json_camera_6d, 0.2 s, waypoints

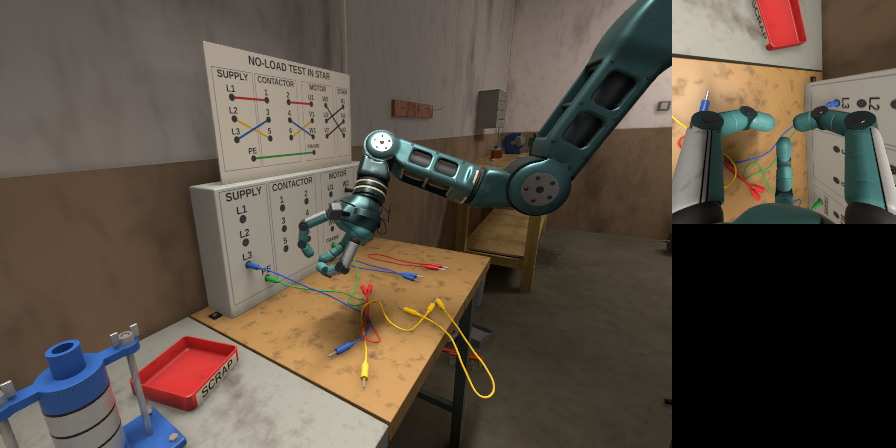R -40 74 594, -64 73 24, -34 -56 76, 25, tips 0 -21 137, 18 10 136, -18 10 136. Base. Camera 381, -4 -96 -27
{"arm": {"position": [-0.040, 0.074, 0.594], "rotation": [-0.688, -0.399, -0.606, -0.345, -0.556, 0.757], "gripper": 0.025, "thumb": [0.000, -0.021, 0.137], "index": [0.018, 0.010, 0.136], "middle": [-0.018, 0.010, 0.136]}, "base": [0.000, 0.000, 0.000]}

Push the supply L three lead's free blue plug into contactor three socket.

{"arm": {"position": [-0.007, 0.113, 0.585], "rotation": [-0.567, -0.317, -0.760, -0.582, -0.499, 0.643], "gripper": 0.025, "thumb": [0.000, -0.021, 0.136], "index": [0.017, 0.011, 0.137], "middle": [-0.018, 0.011, 0.136]}, "base": [0.000, 0.000, 0.000]}
